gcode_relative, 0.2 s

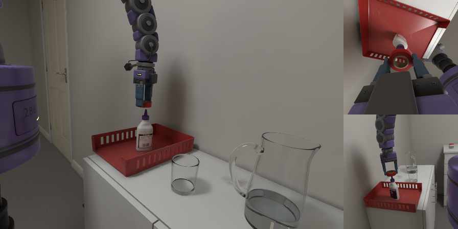R 508 121 1007, 0 0 -100, -57 -82 0, 61. Camera 400 -610 1134, 29 93 -23, 96 -28 8

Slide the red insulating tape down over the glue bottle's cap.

G91 G1 X1.1 Y-1.0 Z-1.6 A0.0 B0.0 C0.0 S57.2
